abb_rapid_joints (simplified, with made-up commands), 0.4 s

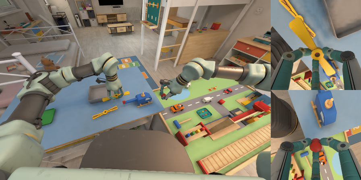R joints 98 50 -105 115 -106 70 -110, 475 -171 143, 12 32 -94, 90 -44 -3, 24, tips 0 -20 147, 18 10 146, -17 10 146. L joints 78 33 -76 109 -141 125 52, 467 137 136, 0 0 -100, 93 37 0, 26, tips 0 26 147, 17 -10 146, -15 -10 146. Torso joints 342. Base. Camera 106 2 595, 67 2 -74, 3 -100 0
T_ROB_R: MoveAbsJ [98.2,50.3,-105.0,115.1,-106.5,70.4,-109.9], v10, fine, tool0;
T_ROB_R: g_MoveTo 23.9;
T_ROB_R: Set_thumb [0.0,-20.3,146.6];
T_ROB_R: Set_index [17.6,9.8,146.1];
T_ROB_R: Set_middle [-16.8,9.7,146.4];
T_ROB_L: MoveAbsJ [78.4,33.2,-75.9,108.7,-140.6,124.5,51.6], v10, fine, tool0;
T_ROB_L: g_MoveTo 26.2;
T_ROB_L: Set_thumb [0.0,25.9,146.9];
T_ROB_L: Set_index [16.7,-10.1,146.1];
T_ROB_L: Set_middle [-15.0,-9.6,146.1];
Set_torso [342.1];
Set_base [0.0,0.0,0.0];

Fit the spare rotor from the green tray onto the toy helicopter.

T_ROB_R: MoveAbsJ [98.2,50.3,-104.9,115.2,-106.5,70.4,-109.9], v10, fine, tool0;
T_ROB_R: g_MoveTo 8.6;
T_ROB_R: Set_thumb [-1.0,-13.3,144.3];
T_ROB_R: Set_index [10.6,6.6,143.1];
T_ROB_R: Set_middle [-7.8,4.1,142.4];
T_ROB_L: MoveAbsJ [80.8,14.8,-78.0,93.2,-141.9,123.7,55.0], v300, fine, tool0;
T_ROB_L: g_MoveTo 11.6;
T_ROB_L: Set_thumb [0.0,15.9,143.3];
T_ROB_L: Set_index [7.3,-1.6,140.5];
T_ROB_L: Set_middle [-6.0,-2.6,141.1];
